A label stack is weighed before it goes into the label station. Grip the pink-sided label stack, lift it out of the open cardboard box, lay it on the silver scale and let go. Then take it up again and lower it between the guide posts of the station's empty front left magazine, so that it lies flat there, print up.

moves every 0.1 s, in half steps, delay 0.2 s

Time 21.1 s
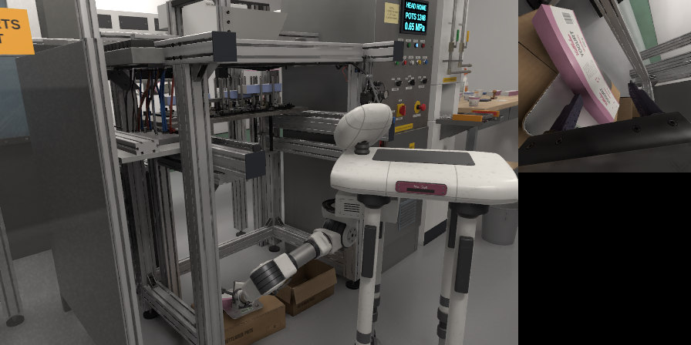C515 R463742631474539588510410542078e504659517

R448508482526472493500e528560494
R438520484520470491500e511548509
R433532488512470489500e490530525
R439538493503476490500e479518532
R453538498497482490500e483514528
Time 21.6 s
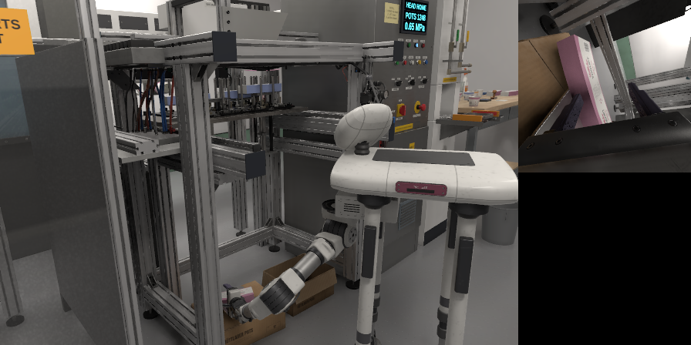C515 R451743627455519587497402520078e510673515

R470528502496490492500e487508520
R486514502e491502511
R497504500498498499500e498498503
R500500500
hold
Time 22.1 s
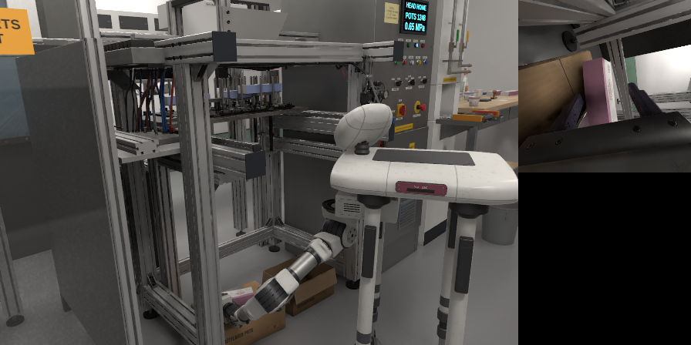C515 R441750627445523581487403519078e506676522

hold
R491504508504500501500
R481510518508502503500e481510531
R477510525506502505500e476508537
R479504527505500504500
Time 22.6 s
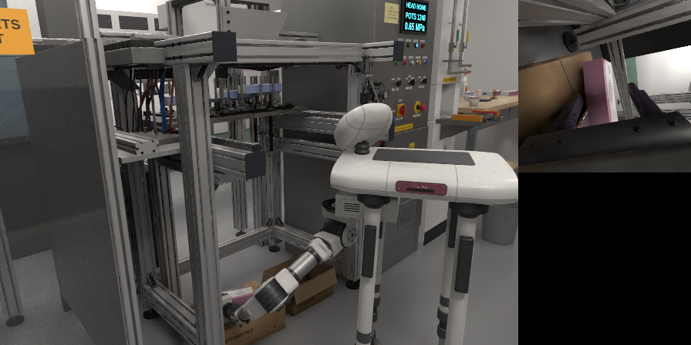C515 R440751627445522580487402518078e505677523

R479500527
R481500523
R489500517
hold
hold
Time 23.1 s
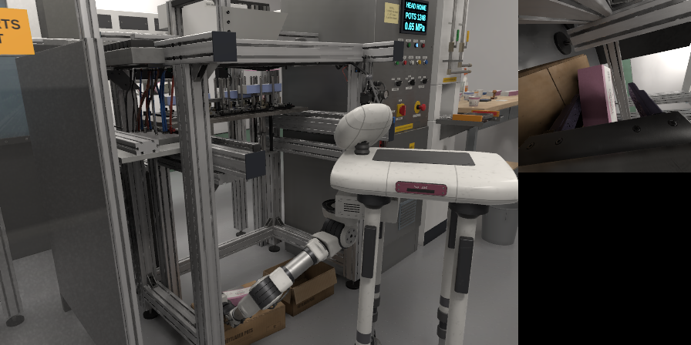C515 R435752634445518581490402514078e501679530

hold
R500500500500500500460
R500500500500500500460
R500500500500500500460
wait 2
R500500500500500500460
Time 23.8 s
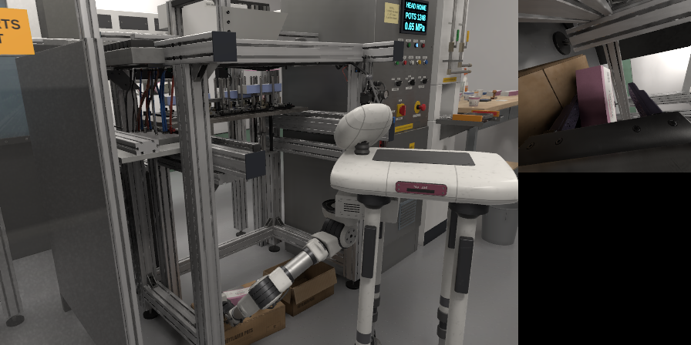C515 R434752635445518581490402514078e500679531

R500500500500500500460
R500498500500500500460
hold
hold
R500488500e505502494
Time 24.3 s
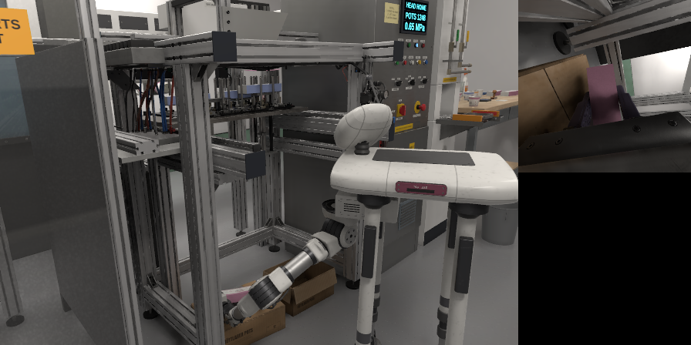C515 R434752635445518581490402514040e500679531

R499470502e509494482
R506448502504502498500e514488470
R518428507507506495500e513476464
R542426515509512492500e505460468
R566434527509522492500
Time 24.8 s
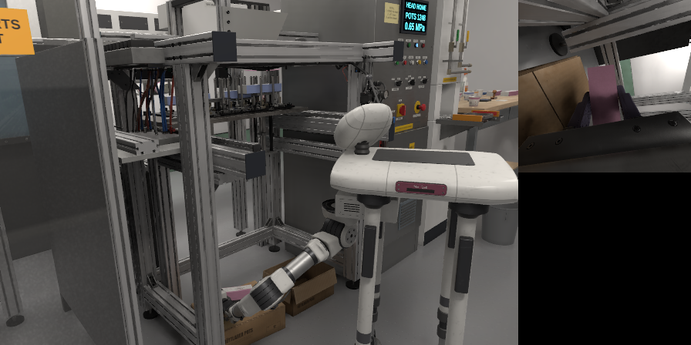C515 R435747635445518582490402514043e502678528

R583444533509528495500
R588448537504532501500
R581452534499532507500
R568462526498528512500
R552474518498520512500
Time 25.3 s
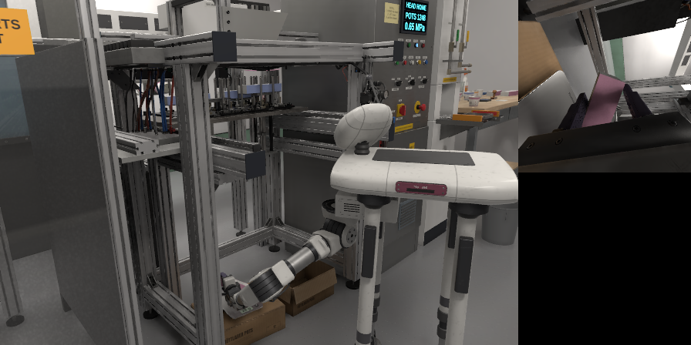C515 R451731642462515591488401511062e501666523

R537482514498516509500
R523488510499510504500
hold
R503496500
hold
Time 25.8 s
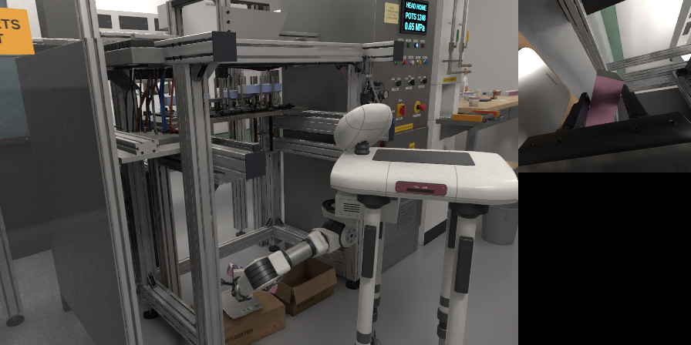C515 R464724647477514596499401515051e498658524

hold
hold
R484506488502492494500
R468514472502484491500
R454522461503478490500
